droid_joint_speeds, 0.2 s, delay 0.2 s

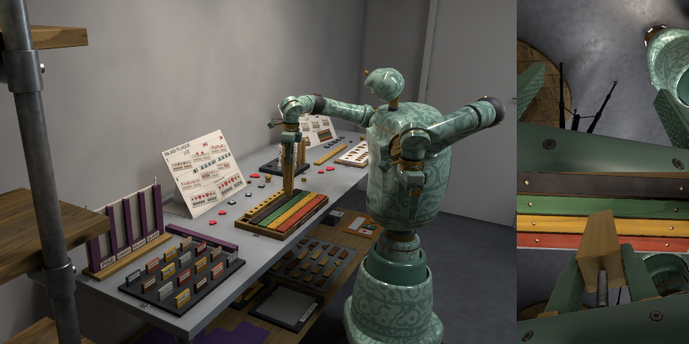R joints 114 -3 -88 68 -118 119 47, 497 64 248, 1 0 -100, -26 -97 0, 36. L joints 53 147 -56 117 153 -92 5, 175 563 275, 0 1 -100, 0 -100 -1, 110. Torso joints 279. Base. Camera 582 1798 839, 2 -94 -35, -100 -2 0

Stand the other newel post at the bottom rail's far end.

[0.00, 0.03, 0.01, 0.04, 0.00, 0.00, 0.01, 0.77, 0.00, 0.03, 0.02, 0.03, 0.01, 0.00, 0.02, 0.00, 0.000, 0.083, 0.183, -0.21]
